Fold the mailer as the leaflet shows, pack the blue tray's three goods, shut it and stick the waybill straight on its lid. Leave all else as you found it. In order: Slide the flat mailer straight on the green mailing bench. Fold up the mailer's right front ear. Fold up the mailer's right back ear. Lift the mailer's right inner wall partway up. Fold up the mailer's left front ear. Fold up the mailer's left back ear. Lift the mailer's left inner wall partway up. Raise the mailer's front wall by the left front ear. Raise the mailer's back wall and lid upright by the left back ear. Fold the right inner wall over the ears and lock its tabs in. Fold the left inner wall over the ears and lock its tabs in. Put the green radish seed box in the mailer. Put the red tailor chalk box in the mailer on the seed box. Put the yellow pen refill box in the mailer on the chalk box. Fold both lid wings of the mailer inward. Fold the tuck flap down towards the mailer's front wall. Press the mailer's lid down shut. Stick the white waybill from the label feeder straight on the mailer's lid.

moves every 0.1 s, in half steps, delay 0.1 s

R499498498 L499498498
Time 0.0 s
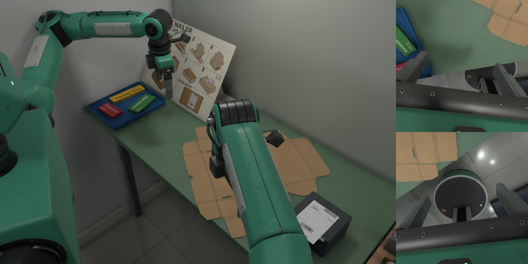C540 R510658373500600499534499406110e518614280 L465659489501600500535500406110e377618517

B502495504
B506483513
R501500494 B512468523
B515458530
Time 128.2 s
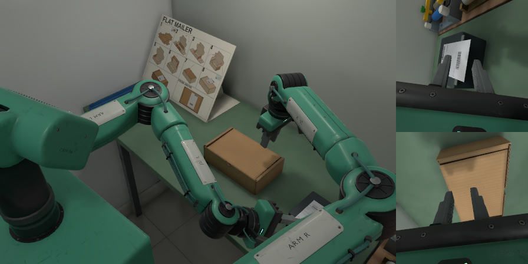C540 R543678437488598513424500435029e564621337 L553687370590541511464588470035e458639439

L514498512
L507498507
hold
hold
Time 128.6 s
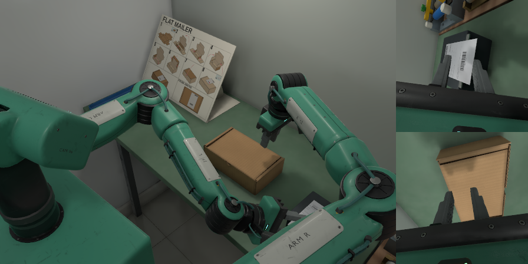C540 R543678437488598513424500435029e564621337 L556687372590541511464588470035e458639440

hold
hold
hold
L496498498
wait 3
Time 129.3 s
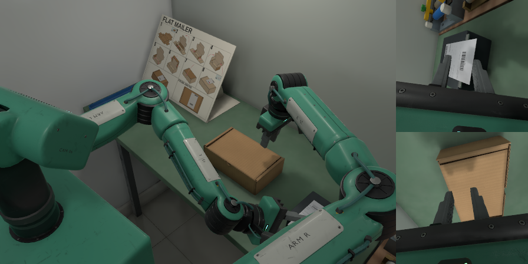C540 R543678437488598513424500435029e564621337 L555687372590541511464588470035e458639440

L497498500500500500464
hold
hold
hold
hold
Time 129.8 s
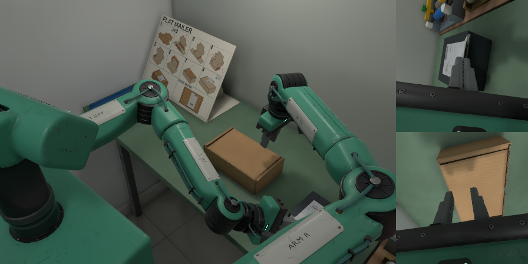C540 R543678437488598513424500435029e564621337 L555686372591541511464588470000e458639440

hold
hold
hold
L497490500
L497472500e498476501
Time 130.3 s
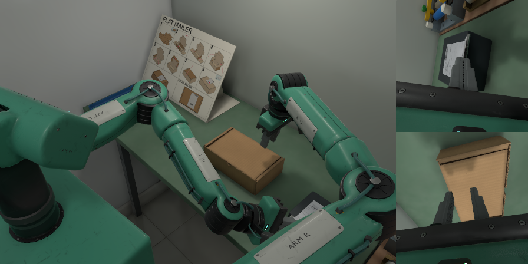C540 R543678437488598513424500435029e564621337 L555686372591541511464588470000e458639440

L498452501e495462503
L496442501e492460506
L494440509e487462509
L492436520e478460518
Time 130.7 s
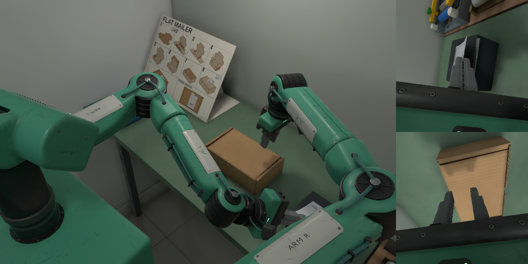C540 R543679437488598513424500435029e564622337 L555679372590541511464588470000e457632440

L480454544e460470536
L466474576e436480555
L455492599e417494569
L454498607e409498568
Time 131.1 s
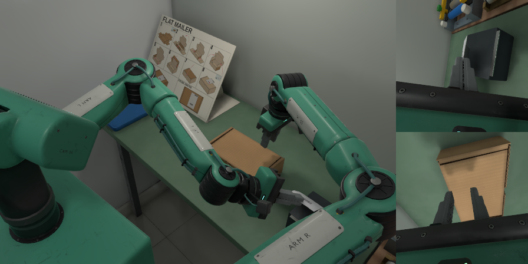C540 R543678437488598514424500435029e564621337 L552669381590541511464588470000e449625447

L453498605e403502564
L453498603e405502553
L453500603502498499500e403498547
L455500601e404502542
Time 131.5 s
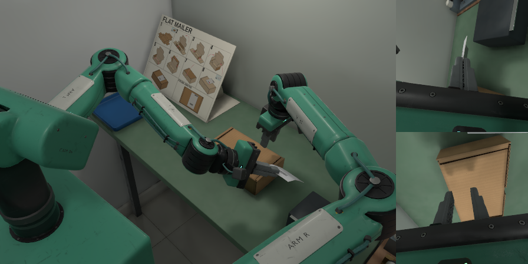C540 R543678437488598513424500435029e564621337 L541669404590541511464588469000e428624461

L454498604e400498535
L454498604e404498527
L455500599e409500521
L457498597e413494516
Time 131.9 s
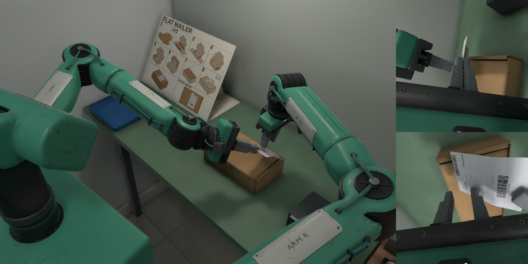C540 R543678437488598513424500435029e564622337 L531669426590541512464588470000e407624469

L466506576e435500509
R499498498 L478516548500498500500e466512504
L491518521
hold
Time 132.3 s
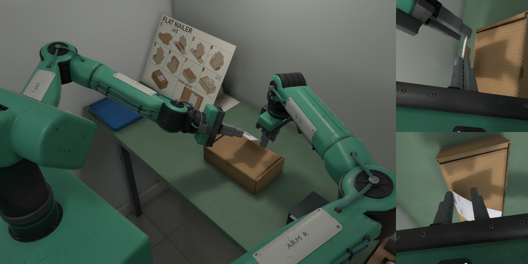C540 R543678437489598513424500435029e564621337 L524671443590541512464588469000e392624471

L499500498
hold
hold
hold
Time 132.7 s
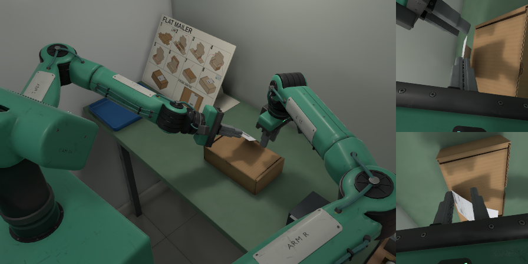C540 R543678437489598513424500435029e564621337 L523672444590541513464588469000e391625471

hold
L502498496
hold
hold
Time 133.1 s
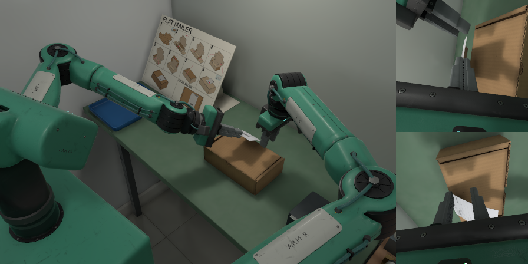C540 R543678437489598513424500435029e564621337 L523672444590541513464588469000e392625471

hold
L498512497500498500500
R497498500 L495526496500494500500
R489504505 L490534490
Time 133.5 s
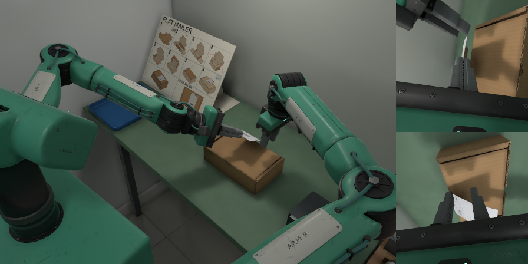C540 R543678437489598513424500435029e564621337 L524673444590541513464588469000e392626471

R476508515499498498500 L488532487
R461514525498496497500 L485532486
R453520534498496497500 L486532488
R453526534496498498500 L489530491
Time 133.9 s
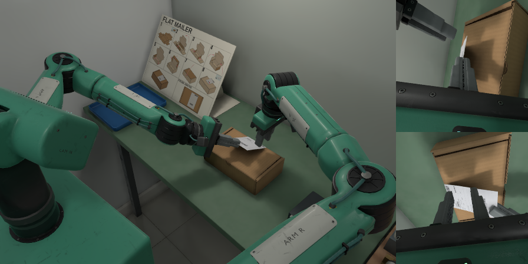C540 R538680440489599512425500434029e561622341 L521681442590541515465588468000e392633472

R458526528 L493528493
R476526515499498498500 L495524493
R492524503 L497520492
R500514497
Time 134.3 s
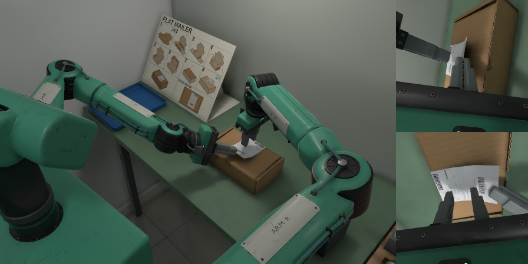C540 R530686447491599510426500432029e556625349 L520687440590541515465588468000e391639472

hold
L499498498
hold
R499498498
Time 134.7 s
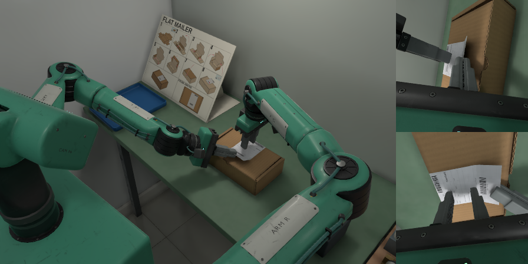C540 R530688447491599510427500432029e556626350 L519689440590541515465588468000e391641472

hold
R500498497
hold
hold
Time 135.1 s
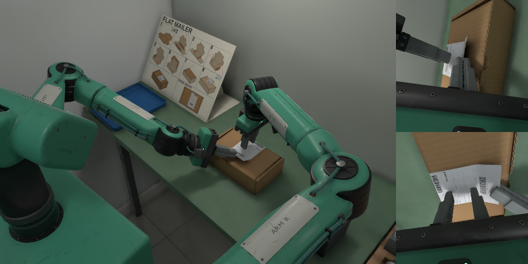C540 R530688447491599510427500432029e556626350 L519689440590541515465588468000e391641472

R499498496
hold
R500498497
R499490498 L502492499
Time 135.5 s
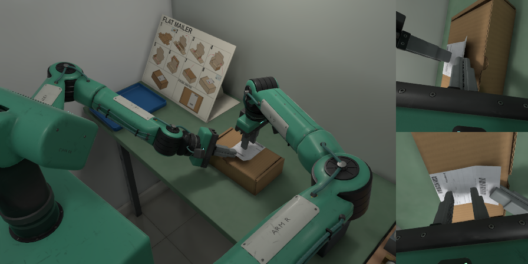C540 R530688446491599510427500432029e556626349 L519689440590541515465588468000e391641472

R499478498 L503482500e506484501
R499468498e497494502 L504474502e504478499
R499466498e494484502 L504472502e504478499
R499474498 L504474502e506476498
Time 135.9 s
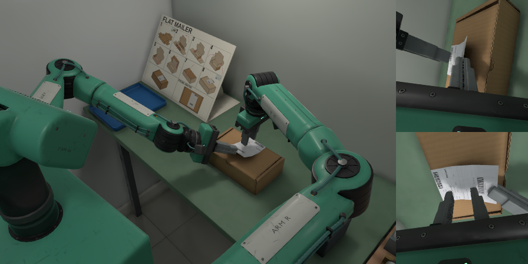C540 R530684446491599510427500432029e556624349 L520685441590541515465588468000e391638472

R499484498 L504474502
L500486497
L490502490
L485516486
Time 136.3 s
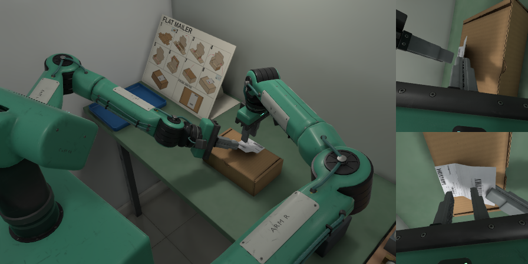C540 R530681447491599510427500432029e555621349 L521681441590541515465588468000e392633472

L487524489
L493528493
L497524495
R500506497 L498518497
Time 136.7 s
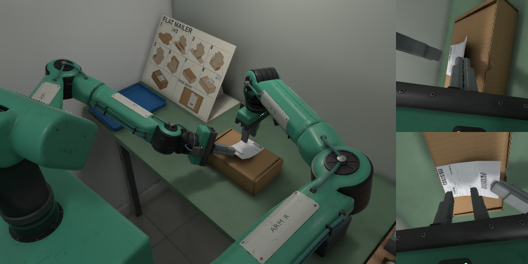C540 R530681447491599510427500432029e556622349 L518687439590541515465588468000e391638472

R500518497
R499528498
R499530498
R499522498
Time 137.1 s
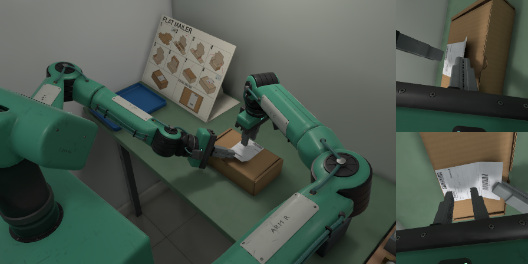C540 R530686447491599510427500432029e556623349 L518689439590541515465588468000e390640472

R500510497
hold
hold
hold
R499510498
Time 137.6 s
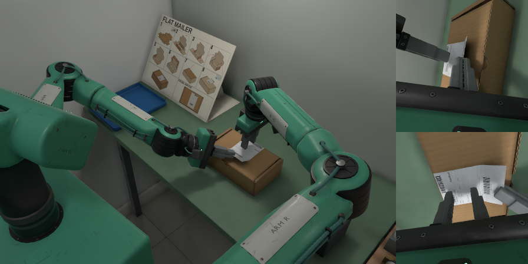C540 R530688447491599510427500432029e556625350 L518689439590541515465588468000e390640472

R498520497
R498522497
R499518498
R499518498
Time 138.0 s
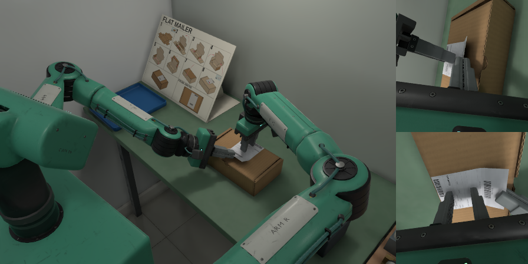C540 R530692446491599510427500432029e556627350 L518689439590541515465588468000e390640472

R499516498
R500518497
hold
hold
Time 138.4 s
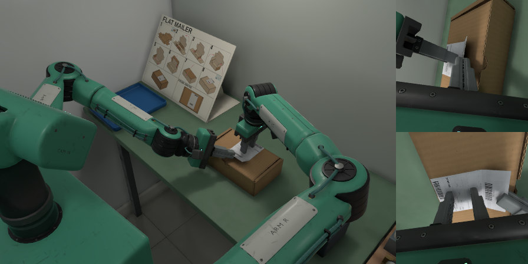C540 R530693447491599510427500432028e556628350 L518689439590541515465588468000e391640472

L500500500
hold
hold
hold
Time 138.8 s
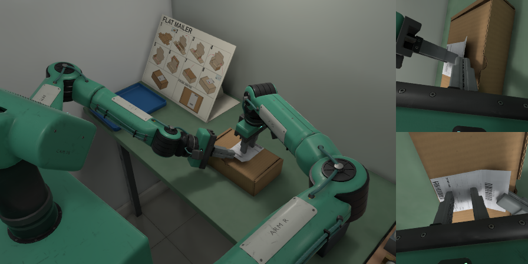C540 R530693447491599510427500432028e556628350 L518689439590541515465588468000e391640472

L500500500500500500510
L500500500500500500509
hold
hold
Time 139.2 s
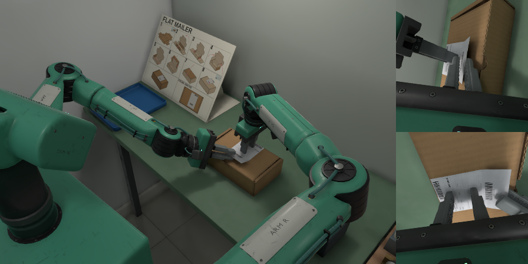C540 R530693447491599511427501432028e556628350 L518689439590541515465588468008e391641472

L496496498
L481492494
L465488496
L454482501
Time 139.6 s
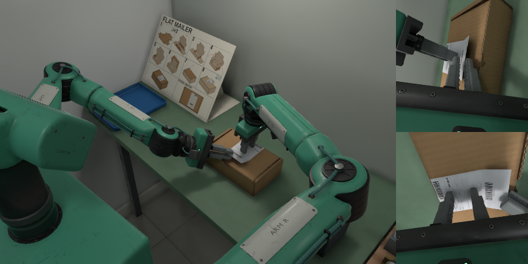C540 R530693447491599511427501432028e556628350 L515688439590541515465588468008e389640472

R499512498 L451472511
R499498498 L451458525
R497484495 L451450535
R489472488501500502500 L449446539e427448488
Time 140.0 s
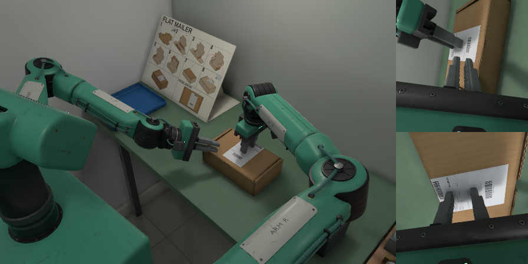C540 R530693447491599510427500432029e556628350 L505681443590541515465588468008e377636472

R478470476 L453448534e433450486
R468482466 L465458523e452468488
R467496467 L477474516
R479512478 L491488509
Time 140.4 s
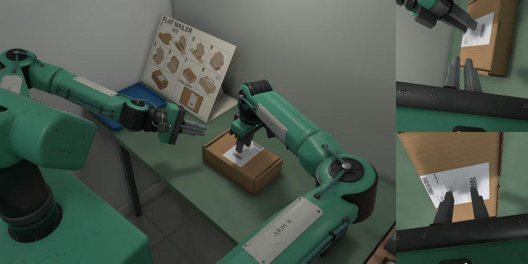C540 R525688442491599511427500432029e558625347 L496672449590541515465588468008e362627469

R492522489
R497524495 L500500497
R499522498
R499520498
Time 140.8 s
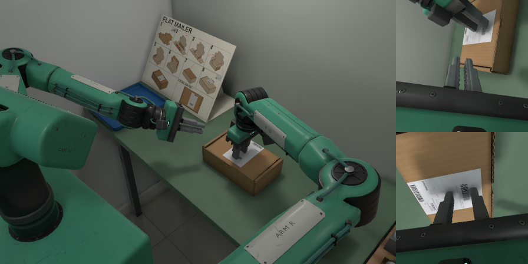C540 R523693440491599510427500432029e559626346 L495671450590541515465588468008e360626469

R500518497 L500498497
hold
R500518497
hold
hold
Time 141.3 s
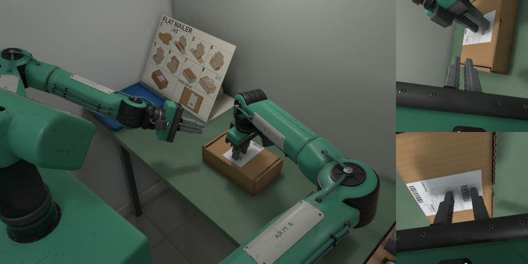C540 R523693440491599511426501432028e559627346 L495671450590541515465588468008e360626469

hold
hold
L503498500
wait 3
R500500497 L495486506501500502540
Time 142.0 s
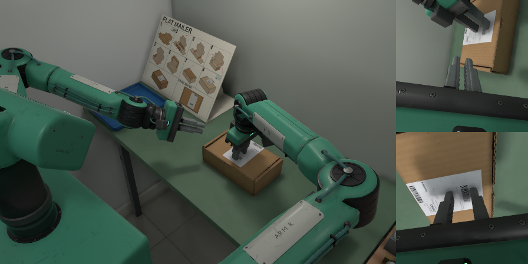C540 R523694440492599511426502432028e559627346 L495671450590541515465588468008e360626469

R500482497 L489472515501500502540
R499460496 L484460522500500500540
R500444490 L481458521500500500538
R513440473499500498500 L482458520
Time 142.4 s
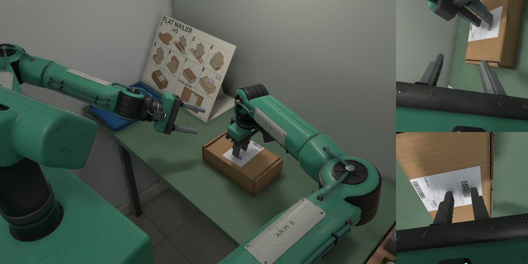C540 R523688440491599511427500432029e559625346 L493665454590541515465588468071e357622467

R527446456496500498500 L487468517
R538454440495500496500 L494482509
R546462427495500496500
R547466422495500496500e526474437
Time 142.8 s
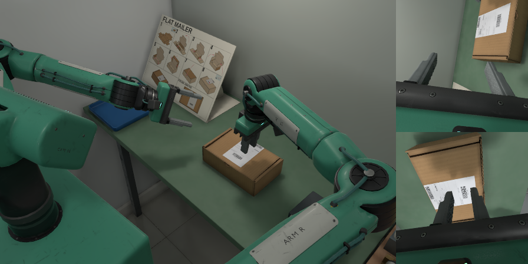C540 R529678430493599508427500432029e562619338 L490660458590541515465588468080e352617465

R549466421494500495500e524476434
R547466422494500495500e522484438
R547468425494500495500e520490439
R545468426494500495500e516486440
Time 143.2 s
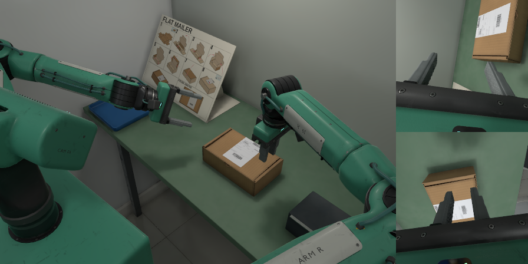C540 R540671414497600504427500432029e568614323 L490660457590541515465588468080e352617465

R543470430495500496500e512488442
R533476447496500498500
R522482462496500498500
R510492480
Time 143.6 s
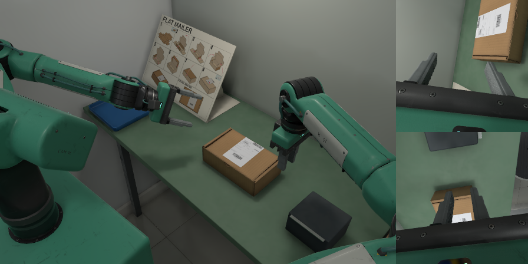C540 R549665401499600501426500432029e571611310 L490660457590541515465588468080e352617465

hold
L499498498
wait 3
R499498498
L498498497
hold
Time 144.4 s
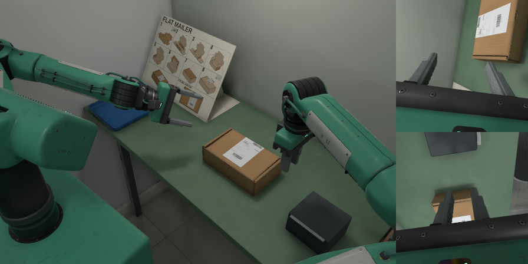C540 R550664400500600500427500432029e571611308 L490660457590541515465588468080e352617465

hold
hold
hold
hold
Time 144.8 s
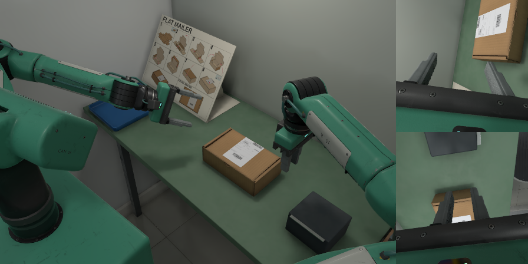C540 R550664400500600500427500432029e571611308 L490660457590541515465588468080e352617465

hold
hold
hold
hold
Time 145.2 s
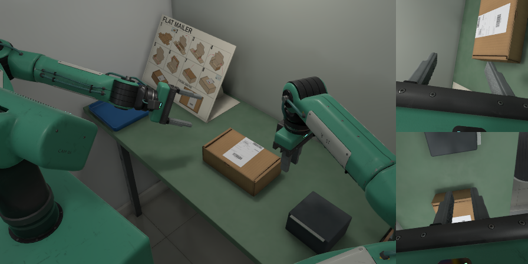C540 R550664400500600500427500432029e571611308 L490660457590541515465588468080e352617465

done
